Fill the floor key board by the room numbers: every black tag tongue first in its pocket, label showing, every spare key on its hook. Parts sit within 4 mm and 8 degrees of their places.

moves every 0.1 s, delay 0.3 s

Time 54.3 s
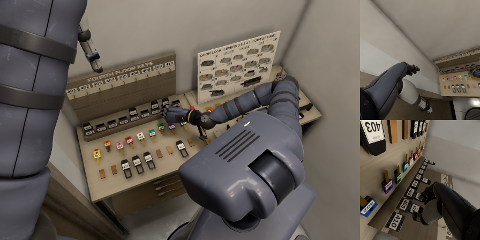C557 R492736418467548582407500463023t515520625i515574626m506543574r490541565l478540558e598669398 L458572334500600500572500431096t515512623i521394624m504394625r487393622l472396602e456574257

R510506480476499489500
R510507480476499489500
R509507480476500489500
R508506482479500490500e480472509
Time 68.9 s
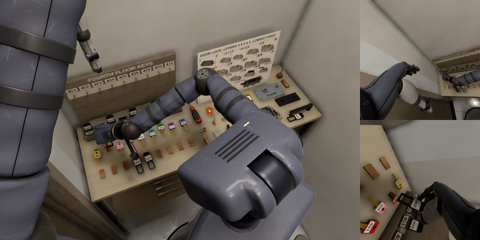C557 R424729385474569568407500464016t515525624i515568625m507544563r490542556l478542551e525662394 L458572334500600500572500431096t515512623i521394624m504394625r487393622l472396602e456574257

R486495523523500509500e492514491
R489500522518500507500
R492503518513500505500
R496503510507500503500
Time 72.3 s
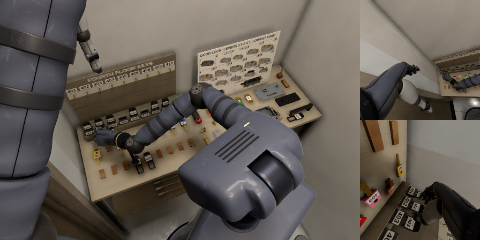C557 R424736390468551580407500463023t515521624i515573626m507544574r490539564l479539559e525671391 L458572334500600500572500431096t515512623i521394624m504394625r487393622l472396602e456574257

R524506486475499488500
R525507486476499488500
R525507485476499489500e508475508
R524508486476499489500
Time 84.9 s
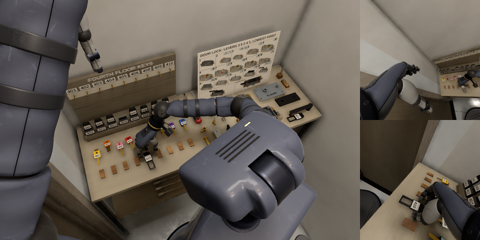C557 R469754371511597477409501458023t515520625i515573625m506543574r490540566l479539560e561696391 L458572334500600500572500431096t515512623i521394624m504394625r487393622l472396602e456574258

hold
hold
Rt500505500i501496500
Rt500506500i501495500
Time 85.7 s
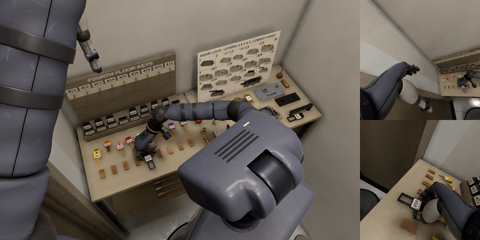C557 R468758371511597477409501458017t515524625i515570626m506543574r490540566l479539560e561697390 L458572334500600500572500431096t515512623i521394624m504394625r487393622l472396602e456574258

R500498500t501515496i502486496r500500497l501500497
R500488500m500500497
R502477503501500501500t501515496i502486497m500500497r500500497l501501497e506488509
R508473512508500504500m500500497r500500497
R515475521515501507500m500500497l500500498
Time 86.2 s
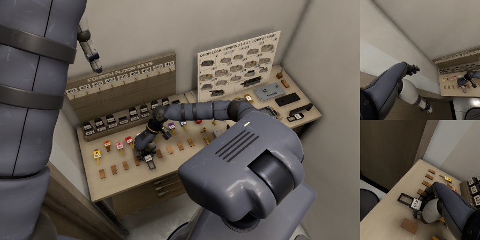C557 R468757371511597477409501458015t515526624i515568625m506544572r490540564l479539557e561696391 L458572334500600500572500431096t515512623i521394624m504394625r487393622l472396602e456574258

R520478527520501509500m500500497r500500497l500500498
R523481530522501510500
R523483531523500510500i502485496m500500497r500501497l500501498
R522483531524500510500
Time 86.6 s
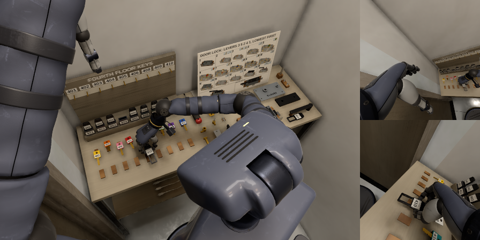C557 R472747378504600492409501459015t515526624i515569625m506544568r490540561l479539555e572689396 L458572334500600500572500431096t515512623i521394624m504394625r487393622l472396602e456574258

R522483531524501510500m500500497l500501498
R522484532523501510500m500501498r499501499
R523484532523501510500
R523485532523500510500
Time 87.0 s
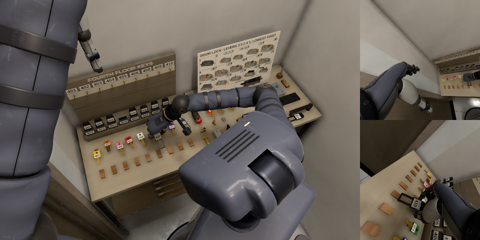C557 R482739392490596527408501460015t515526624i515569625m506544565r490541558l479540552e588682397 L458572334500600500572500431096t515512623i521394624m504394625r487393622l472396602e456574258

R522485533524501510500m500501499r500501499l500501499
R522486533524501510500
R522486533524501510500
R520486533524500510500
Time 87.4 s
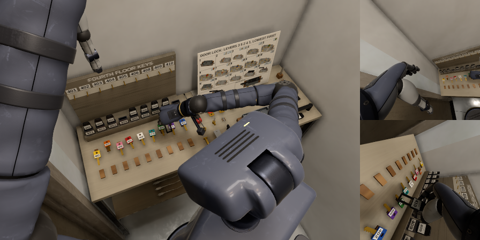C557 R491732407477579557408501462015t515526624i515569625m506545563r490541557l478541551e603676393 L458572334500600500572500431096t515512623i521394624m504394625r487393622l472396602e456574258

R514490533524500510500
R508495533522501510500
R501500528518501508500
R496504521513501505500
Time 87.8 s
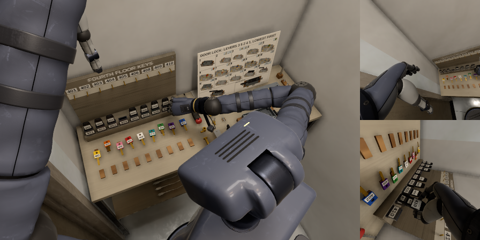C557 R500724422468550580407501463016t515526624i515569625m506545562r490542556l478542551e613674387 L458572334500600500572500431096t515512623i521394624m504394625r487393622l472396602e456574258

R496503511507501503500
R498501503503500501500
hold
hold
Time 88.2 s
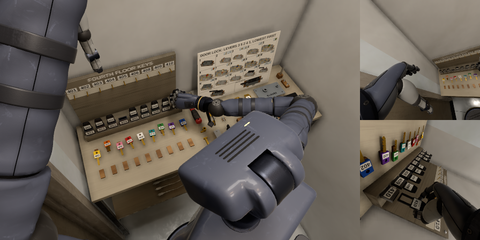C557 R500724433465527590407500464016t515526624i515569625m506545562r490542556l478542551e613686381 L458572334500600500572500431096t515512623i521394624m504394625r487393622l472396602e456574258

R501505500499500501500
R501511501499499502500
R501517500499499502500
R501519500
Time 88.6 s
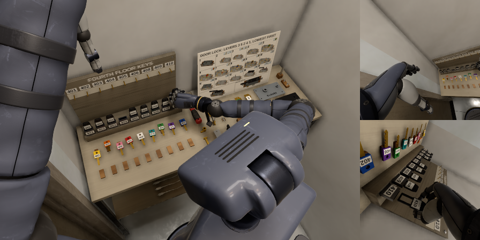C557 R500724434465526590407500464016t515526624i515569625m506545562r490542556l478542551e613687380 L458572334500600500572500431096t515512623i521394624m504394625r487393622l472396602e456574258

R501519500
R500517500
R500511499t502513497r500501500
hold
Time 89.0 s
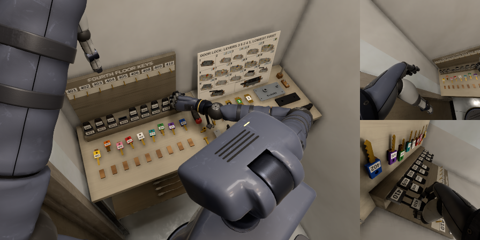C557 R500731434464526589407498463016t515526624i515569625m506545562r490542556l478542551e612696374 L458572334500600500572500431096t515512623i521394624m504394625r487393622l472396602e456574258

R500500500
hold
Rt501510498i501489498
Rt500504499i500496499
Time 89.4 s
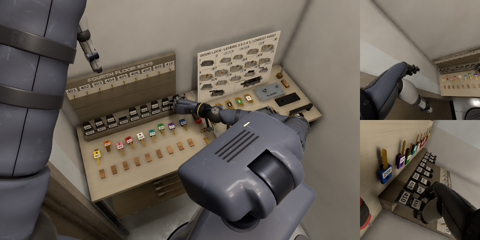C557 R500735434464526589407498463016t516526624i515569625m506545562r490543556l478542551e611699372 L458572334500600500572500431096t515512623i521394624m504394625r487393622l472396602e456574258

Rt500499500i500501500
Rt500498500i500502500
Rt500497500i500503500
hold
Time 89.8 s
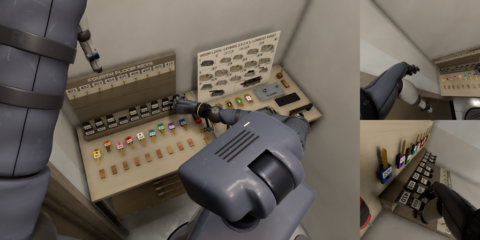C557 R500735434464526589407498463017t516525624i515569625m506545562r490543556l478542551e611699372 L458572334500600500572500431096t515512623i521394624m504394625r487393622l472396602e456574258

Rt500497500m500500501
Rm500499505r500500503l500499501
R501500498m500499506r500499504l501498505
R505499489t499499500m500500506r500498507l500498504
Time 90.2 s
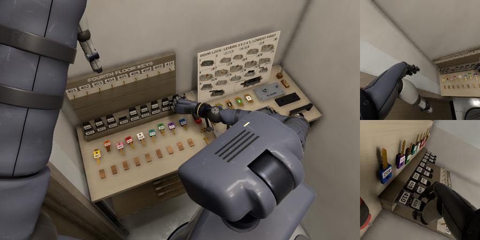C557 R500735434464526589407498463022t516522624i515573625m506545562r490543556l478542551e611699372 L458572334500600500572500431096t515512623i521394624m504394625r487393622l472396602e456574258

R511497480499500499500m500500506l501499506
R524492473495501497500m500499505r500500503e526465508
R536487472490503495500m500499504r500500502l501500504e533443515
R545486476486508495500r500500502l500500502e530435514
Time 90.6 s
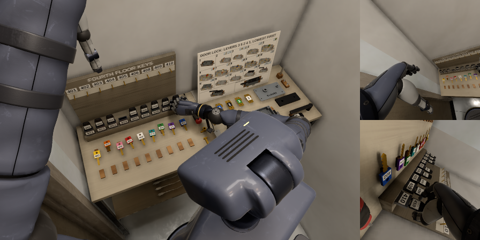C557 R502735429464527589407498463023t515521624i515573625m506545570r490541563l478540555e614697371 L458572334500600500572500431096t515512623i521394624m504394625r487393622l472396602e456574258

R548488483484514497500e520427518
R543493491485519499500r500499501e508440517
R536497500487523501500r500499501e502461511
R533500505489525501500m500500501e505485499
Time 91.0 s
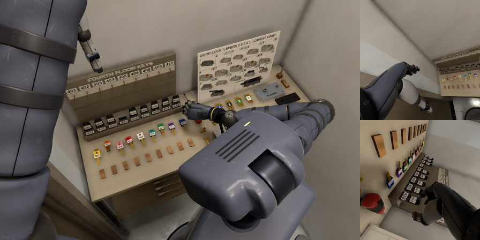C557 R521730419476545586403497474023t515520624i515573625m507543574r490541565l479539559e626670377 L458572334500600500572500431096t515512623i521394624m504394625r487393622l472396602e455574257

R533500507490526501500e511503487
R534500507490526501500e514513480
R534500507490526502500e514516478
R533500508490526502500e512518478
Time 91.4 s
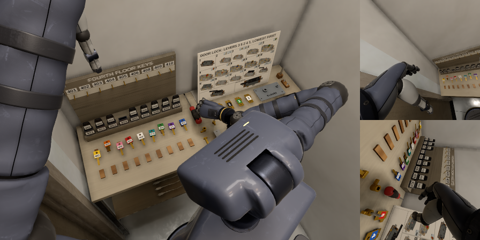C557 R536730419503560580401494509023t515520624i515573625m507543574r490540566l479539559e629662377 L457572334500600500572500431096t515512623i521394624m504394625r487393622l472396602e455574257

R532500509490525503500e511521476
R532500510490525505500e509519477
R533500511491525506500e507520477
R533500511493525507500e505524475
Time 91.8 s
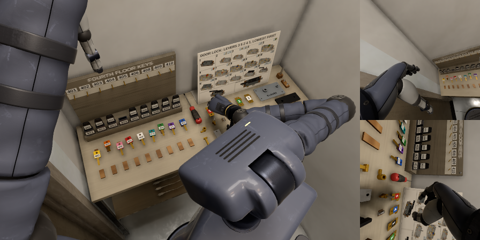C557 R551731422528572564411494545023t515520624i515573625m507543574r490540566l479539559e634669367 L458572334500600500572500431096t515512623i521394624m504394625r487393622l472396602e455574257

R533500512494524508500e503522477
R532499513494524510500e502516481
R531499513495524511500e501513483
R530499513496524512500e500513485
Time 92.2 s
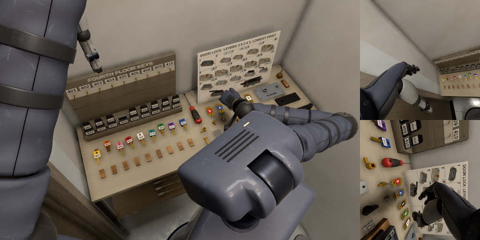C557 R566731426539582542434493575023t515520624i515573625m507543574r490540566l479539559e637678357 L458572334500600500572500431096t515512623i521394624m504394625r487393622l472396602e456574258

R531499514496523512500
R531499514496523512500
R531499514496523512500
R532499512497523511500
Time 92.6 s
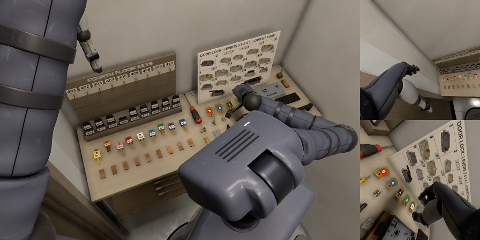C557 R579731430534591522466490593023t515520624i515573625m507543574r490540566l479539559e637684350 L458572334500600500572500431096t515512623i521394624m504394625r487393622l472396602e455574258

R532499511498523511500
R534500507499523511500e497510490
R535501503500523511500
R537502498501522511500
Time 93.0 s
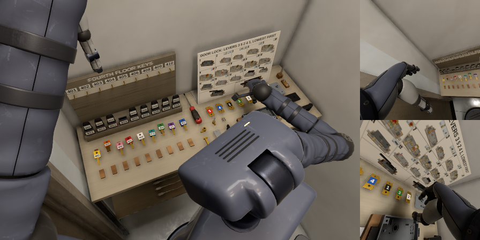C557 R592731435522597508501492600023t515520624i515573625m507543574r490540566l479539559e635690346 L458572334500600500572500431096t515512623i521394624m504394625r487393622l472396602e456574258

R538502495503522510500
R539502490505522509500
R539503486506521508500e495513470
R538503483507520507500e495512468
